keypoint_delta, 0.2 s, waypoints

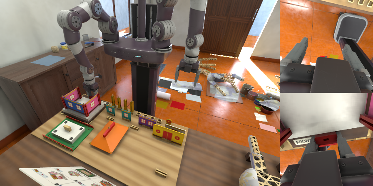R -327 603 795, 0 100 -1, -91 0 41, 51. L 262 401 682, 0 100 -1, -91 1 41, 94. Base. Camera 1384, 1 58 82, 100 -1 0

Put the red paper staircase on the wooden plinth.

R499510499497500503505500500 L500500499499499503500501503 B500499500
